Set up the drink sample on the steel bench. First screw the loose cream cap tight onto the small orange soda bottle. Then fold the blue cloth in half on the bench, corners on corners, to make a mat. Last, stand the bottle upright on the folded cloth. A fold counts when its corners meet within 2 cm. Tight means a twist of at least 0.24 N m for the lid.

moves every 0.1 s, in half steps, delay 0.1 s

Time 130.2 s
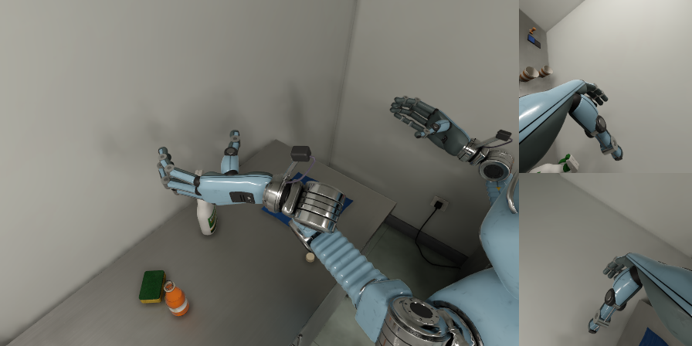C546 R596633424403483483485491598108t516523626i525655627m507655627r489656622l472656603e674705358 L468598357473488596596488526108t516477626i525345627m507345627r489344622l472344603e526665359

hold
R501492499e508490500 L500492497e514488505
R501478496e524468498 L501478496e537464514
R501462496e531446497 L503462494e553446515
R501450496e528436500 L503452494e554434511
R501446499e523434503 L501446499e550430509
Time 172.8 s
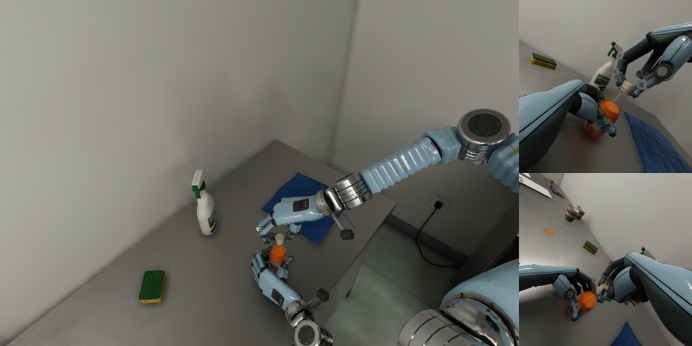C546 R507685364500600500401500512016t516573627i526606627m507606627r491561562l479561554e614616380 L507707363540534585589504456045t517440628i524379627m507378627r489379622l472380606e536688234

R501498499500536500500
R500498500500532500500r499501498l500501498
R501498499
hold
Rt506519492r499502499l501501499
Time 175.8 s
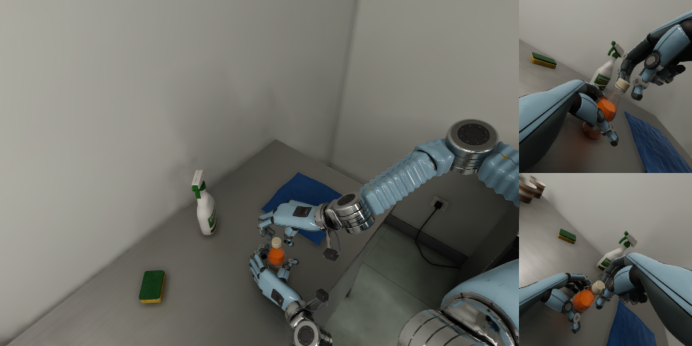C546 R507685364500600500412500547040t516561627i525618627m507618628r491563567l479560559e608619377 L506707363541534585589504455073t516456628i525366627m507366627r489365623l472363606e535688234

Rr499500503
Rr499500503l501501502
Rr500500502 L499498499
R500492500 L494498492
R500482500 L487500482
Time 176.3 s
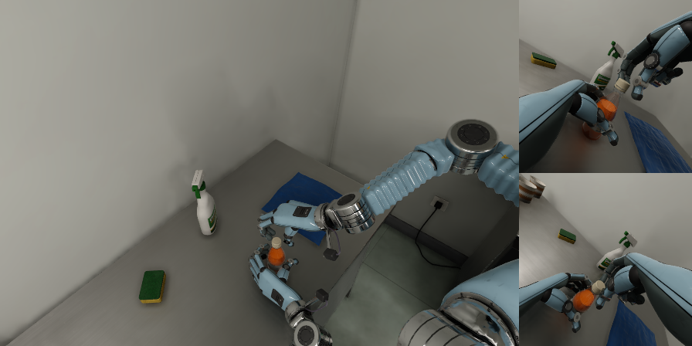C546 R507685364500600500411500547040t516561627i525618627m507617628r490563571l479561563e608619377 L506707362541534585589504455073t516456628i525366628m507366627r489365623l472363606e535688233

R501472499 L481498476
R501466499 L480496472
R500466500 L478492462
R500466500 L472486451
R500472500 L475486454
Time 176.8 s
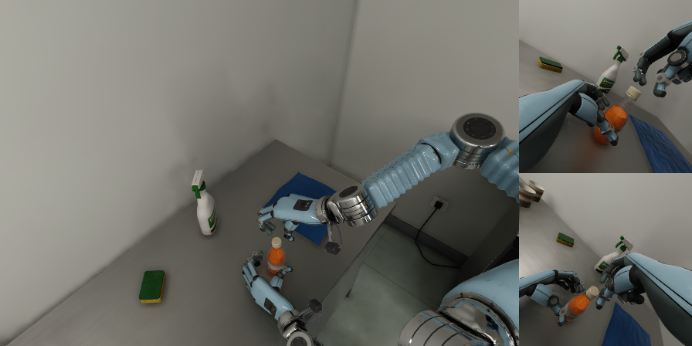C546 R507677364500600500412500547040t516561627i525618627m507617628r491563571l479561563e609614377 L500705354541534585589504455073t516456628i525366628m507366627r489365623l472363606e535681226

R501480501 L480488464
R501490501 L490494479
L498498493
hold
hold
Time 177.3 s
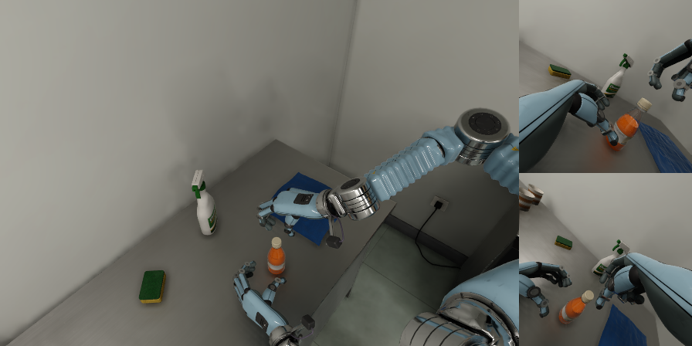C546 R507673364500600500411500547040t516561627i525618627m507617628r491563571l479561563e610612377 L497703347541534585589504455073t516456628i525366628m507366627r489365623l472363606e536678222

R510502507t500502500i500499500m500499499 L492480506496500504500t500490500i500509500m500509500r500509500l500510500
R521508518t500507500i500495500m500495499r500500498l501500498e519496510 L482460513489502509500t500488500i500512500m500512500r500511500l500512500
R534514533500502500500t500503500i500498500m500498500r500500499l501500499 L473438522482504513500t500488500i500512500m500512500r500512500l500512500e381416504
R544518543500504500500t500509499i500494500m500494499r500500497l501500497 L466422529478506514500t500488499i500512500m500512500r500512500l500511500e360384520
R553520552t500498499i500500501m500500501r500500501l500500501 L469418537475506517500t500498500i500501500m500501500r500506500l500505500e362364541
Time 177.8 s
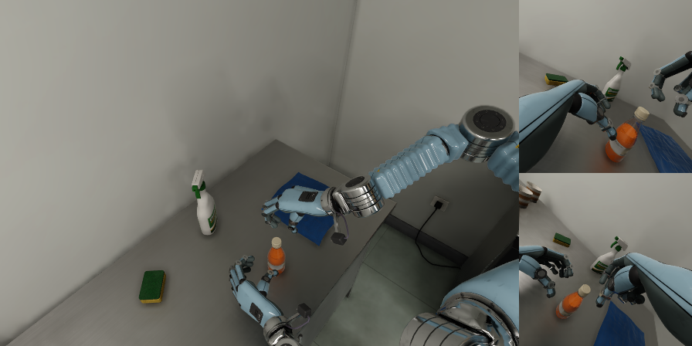C546 R513675369500600500412500548032t516565627i525615627m507614627r491563570l480561562e617612381 L492693350540545580588506453049t516444628i525378628m507378627r489377623l472376606e513660224

R559522557500502500500m500501500 L478422543473506519500t500495500i500503500m500501500r500505500l500505500e382360561
R563524559500504500500t500496500i500502500 L494432552472506520500t500499500m500501500r500503500
R562524557500504500500l501500501 L509446565472508520500t500495500i500505500m500504500
R557524556500504500500 L526464573473508519500t500497499m500504500e434392620
R556522554 L539480574475508517500t500498500i500502500m500501500e452390643
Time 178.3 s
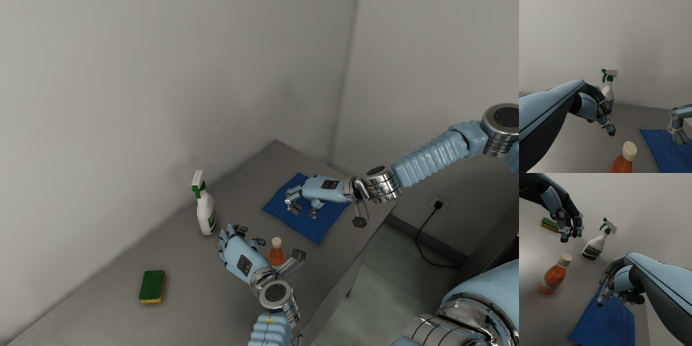C546 R529682385499600500414499550033t516565627i525614627m507615627r491563571l479561563e635616387 L489676364534571562584507446037t516437627i525384628m507383628r489385623l472382606e487625248

R544516540t500499500 L536490557482504513500i500501500m500502500e473412622
R529510525500502500500 L520494534489502511500t500498500i500502500e490462571
R517506517 L513496521492502509500t500500499i500501500e489516528
R513506513 L516500518493502504500t500499499i500502499
R516506515499502499500 L523500522493502504500t500501500i500499500
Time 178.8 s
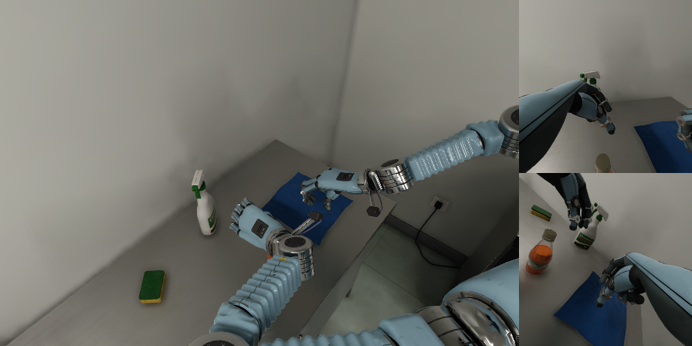C546 R538685394499600500414499552033t516564627i525614627m507615627r491563571l479560563e643618388 L496675375528582550581508442033t516436627i525386628m507385628r489385623l472382606e482619267

R520508520 L524502527492502506500i500499500e492570528
R524508524500502500500 L529504528490504507500e495572540
R540514536 L547512535483506512500e498588568
R556520552500504500500 L570522540478506517500e507598605
R562524560 L585534536473508519500e521590621
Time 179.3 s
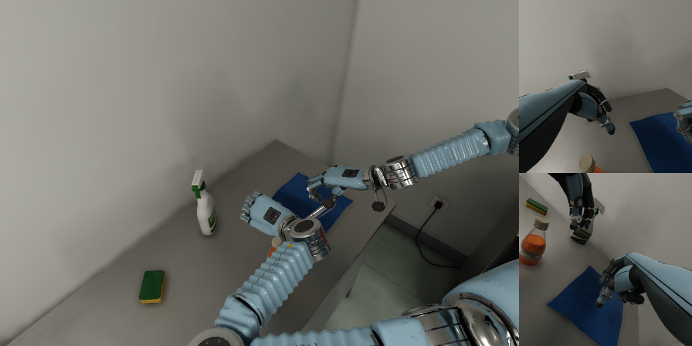C546 R546688401499600500415500553033t516564627i525614627m507615627r491563571l479560563e652619388 L505678382522590538579507439034t516436627i525386627m507385628r489385623l472382606e481642284

R563526559500504500500 L588540524472508520500e531568623
R560522556501504501500 L586544514473506519500e541550618
R554520553 L584544509473506519500e550544610
R544518543500502500500 L579544507475506517500e555540595
R533514532 L568540508478506514500
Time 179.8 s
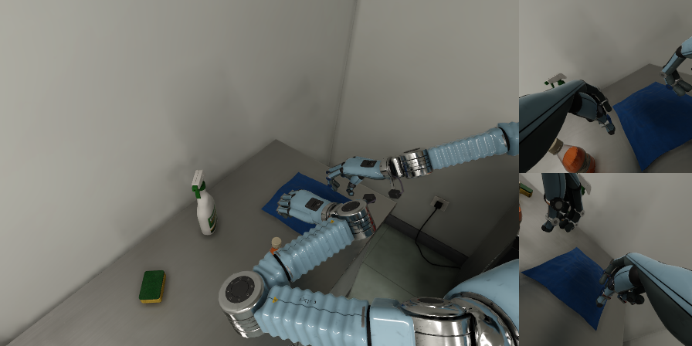C546 R561695416499600500417499555033t516564627i525614627m507615627r491563571l479560563e663620387 L526689387507599515574505433034t516436627i525386627m507385628r489385623l472382606e490655311

R520506520500502500500 L548526505483504509500
R513504510 L530516501490502504500
R506502503 L514508500
R500500500
hold
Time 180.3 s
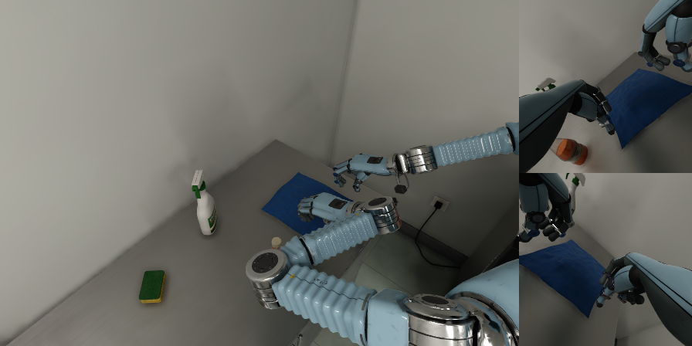C546 R567697422499600500418499557033t516564627i525614627m507615627r491563571l479560563e666621386 L538696388499600501572502430034t516436627i525386627m507385628r489385623l472382606e500661324

L499498499500500500500
hold
R496500501 L497502503
R483508512 L483510512
R468518524 L466518523
